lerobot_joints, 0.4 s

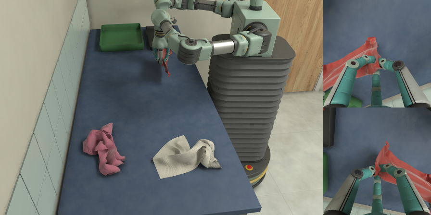R joints 89 29 -76 97 -137 131 110, 507 -126 144, 0 0 -100, -3 100 0, 1, tips 0 -4 147, 8 7 147, -8 6 148. L joints 92 28 -80 96 -131 125 115, 508 116 145, 0 -1 -100, -1 100 -1, 2, tips 0 5 146, 11 -6 145, -5 -7 148. Torso joints 339. Base. Camera 478 1480 874, 1 -80 -61, -100 -2 0
{"right_j1.pos": 89.1, "right_j2.pos": 28.7, "right_j3.pos": -75.5, "right_j4.pos": 97.2, "right_j5.pos": -136.6, "right_j6.pos": 130.6, "right_j7.pos": 109.6, "right_grip.pos": 1, "right_thumb_x.pos": 0.0, "right_thumb_y.pos": -4.3, "right_thumb_z.pos": 146.6, "right_index_x.pos": 8.2, "right_index_y.pos": 7.5, "right_index_z.pos": 146.6, "right_middle_x.pos": -8.3, "right_middle_y.pos": 5.5, "right_middle_z.pos": 147.5, "left_j1.pos": 91.9, "left_j2.pos": 27.9, "left_j3.pos": -79.6, "left_j4.pos": 96.5, "left_j5.pos": -131.2, "left_j6.pos": 125.3, "left_j7.pos": 115.3, "left_grip.pos": 1, "left_thumb_x.pos": 0.0, "left_thumb_y.pos": 5.5, "left_thumb_z.pos": 145.9, "left_index_x.pos": 11.3, "left_index_y.pos": -6.2, "left_index_z.pos": 145.2, "left_middle_x.pos": -4.8, "left_middle_y.pos": -6.5, "left_middle_z.pos": 147.9, "t1.pos": 338.9, "forward.pos": 0.0, "left.pos": 0.0, "turn_left.pos": 0.0}

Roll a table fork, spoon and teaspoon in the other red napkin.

{"right_j1.pos": 89.1, "right_j2.pos": 28.7, "right_j3.pos": -75.6, "right_j4.pos": 97.2, "right_j5.pos": -136.6, "right_j6.pos": 130.6, "right_j7.pos": 109.6, "right_grip.pos": 36, "right_thumb_x.pos": 0.0, "right_thumb_y.pos": 29.5, "right_thumb_z.pos": 118.5, "right_index_x.pos": -30.7, "right_index_y.pos": -17.6, "right_index_z.pos": 105.6, "right_middle_x.pos": 32.6, "right_middle_y.pos": -18.5, "right_middle_z.pos": 103.9, "left_j1.pos": 91.9, "left_j2.pos": 28.0, "left_j3.pos": -79.6, "left_j4.pos": 96.5, "left_j5.pos": -131.2, "left_j6.pos": 125.4, "left_j7.pos": 115.3, "left_grip.pos": 34, "left_thumb_x.pos": 0.0, "left_thumb_y.pos": -26.3, "left_thumb_z.pos": 120.1, "left_index_x.pos": -26.6, "left_index_y.pos": 15.8, "left_index_z.pos": 109.3, "left_middle_x.pos": 35.0, "left_middle_y.pos": 20.4, "left_middle_z.pos": 102.0, "t1.pos": 338.9, "forward.pos": 1.1, "left.pos": -3.3, "turn_left.pos": -0.1}
